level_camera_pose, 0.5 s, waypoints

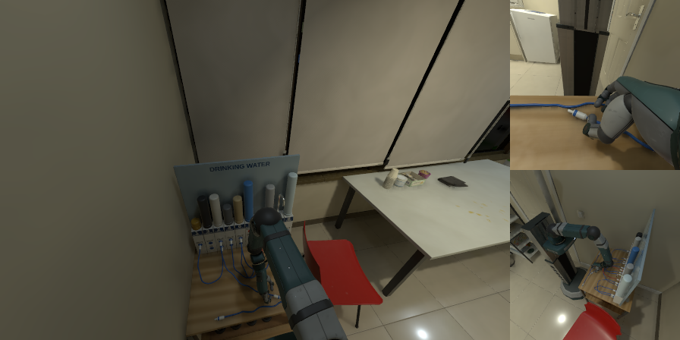R 82 951 368, 49 86 -14, -28 0 -96, 8, tips 17 30 106, 18 64 108, 6 44 74. Camera 1775, 0 54 84, 100 0 0
R521738342549586486472500404008t500500500i500500500m500500500

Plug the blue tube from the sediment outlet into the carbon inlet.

R522745342548586486472500404009
